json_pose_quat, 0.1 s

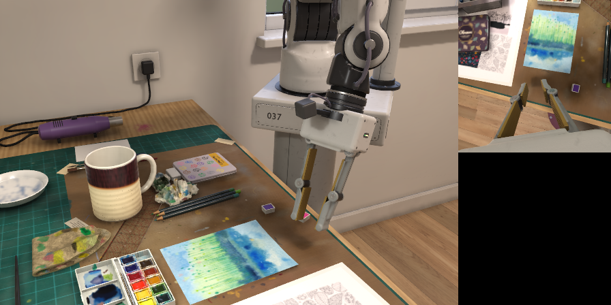R 464 108 50, 35 -13 -93, -35 -94 0, 34. Camera 1067 204 452, -84 -34 -44, -37 93 0
{"arm": {"position": [0.464, 0.108, 0.050], "rotation": [0.034, 0.966, -0.174, 0.188], "gripper": 0.034}}

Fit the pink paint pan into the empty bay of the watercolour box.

{"arm": {"position": [0.451, 0.103, 0.053], "rotation": [0.036, 0.964, -0.178, 0.194]}}
